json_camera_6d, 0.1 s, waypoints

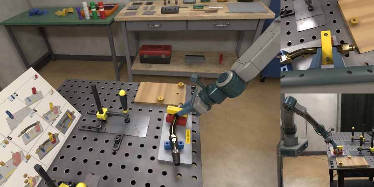R 169 70 768, -56 45 70, 39 -61 69, 24. Base. Camera 626, -8 -78 -62
{"arm": {"position": [0.169, 0.070, 0.768], "rotation": [-0.734, -0.659, -0.164, 0.389, -0.606, 0.694], "gripper": 0.024}, "base": [0.000, 0.000, 0.000]}

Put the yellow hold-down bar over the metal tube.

{"arm": {"position": [0.169, 0.076, 0.773], "rotation": [-0.735, -0.659, -0.162, 0.390, -0.606, 0.693], "gripper": 0.000}, "base": [0.000, 0.000, 0.000]}
